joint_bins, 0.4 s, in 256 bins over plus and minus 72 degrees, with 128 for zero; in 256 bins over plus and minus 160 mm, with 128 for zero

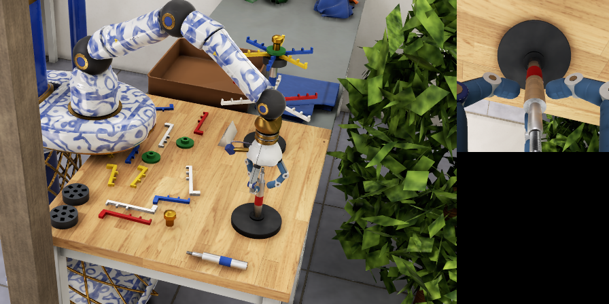R joints 12 51 -8 70 7 59 -99, 613 -170 124, 0 0 -100, 22 98 -1, 31, tips 0 -23 133, 20 12 132, -21 12 133. Torso joints 586. Base. Camera 830 -1543 1132, -18 82 -55, 96 27 7

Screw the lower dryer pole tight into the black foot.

127 128 127 129 129 128 131 37 128 132 128 125 126 128 132 126 128 128 128 128 128
